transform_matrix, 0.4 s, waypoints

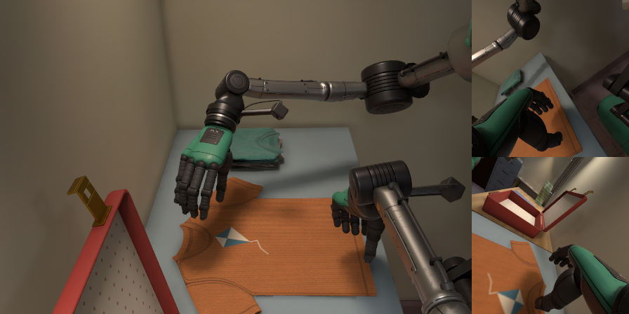R 572 -160 102, 14 28 -95, 31 90 31, 78, tips 15 0 125, 21 93 126, 4 94 125, -12 94 122, -28 95 107. L 311 -83 67, -1 -1 -100, 6 100 -1, 50, tips 15 -14 124, 21 -79 125, 4 -80 125, -12 -80 121, -28 -81 109. Base. Camera 499 539 630, 3 -85 -53, -100 0 -5
right matrix: -0.941 0.308 0.138 0.572 0.335 0.899 0.283 -0.160 -0.037 0.312 -0.949 0.102; gripper: 0.078; thumb: 0.015 0.000 0.125; index: 0.021 0.093 0.126; middle: 0.004 0.094 0.125; ring: -0.012 0.094 0.122; little: -0.028 0.095 0.107
left matrix: -0.998 0.055 -0.007 0.311 0.055 0.998 -0.006 -0.083 0.006 -0.006 -1.000 0.067; gripper: 0.050; thumb: 0.015 -0.014 0.124; index: 0.021 -0.079 0.125; middle: 0.004 -0.080 0.125; ring: -0.012 -0.080 0.121; little: -0.028 -0.081 0.109
base: 0.000 0.000 0.000

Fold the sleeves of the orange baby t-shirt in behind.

right matrix: -0.987 0.143 0.071 0.597 0.144 0.990 0.006 -0.109 -0.069 0.016 -0.997 0.094; middle: 0.004 0.093 0.125; ring: -0.012 0.093 0.122; little: -0.028 0.094 0.108
left matrix: -0.998 0.055 -0.007 0.310 0.055 0.998 -0.006 -0.083 0.006 -0.007 -1.000 0.067; middle: 0.005 -0.079 0.125; ring: -0.012 -0.081 0.121
